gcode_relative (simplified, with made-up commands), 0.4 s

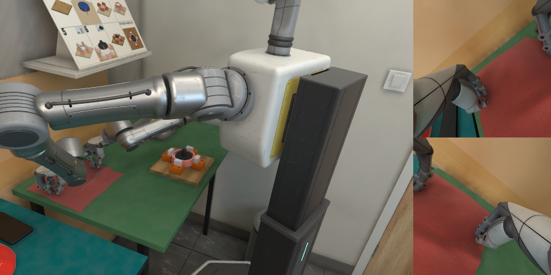R 618 255 17, 1 1 -100, 95 32 1, 2, tips 17 42 135, 26 55 136, 7 66 136, -11 44 71. L 556 442 16, 1 0 -100, -95 -32 -1, 8, tips 17 -42 133, 25 -62 135, 7 -70 135, -11 -43 71. Base. Camera -330 735 696, 56 -69 -46, -74 -67 10

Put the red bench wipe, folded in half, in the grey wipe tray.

T1 G91 G1 X0.0 Y0.0 Z0.0 A0.0 B0.0 C0.0 S0.0
T1 M100 (thumb) 0.6 5.4 0.0
T1 M100 (index) -0.1 -1.4 -0.6
T1 M100 (middle) 0.1 -8.2 -0.7
T2 G91 G1 X0.0 Y0.0 Z0.0 A0.0 B0.0 C0.0 S0.0
T2 M100 (thumb) 1.0 -5.8 -0.1
T2 M100 (index) 0.4 7.1 0.2
T2 M100 (middle) 0.0 6.4 0.5
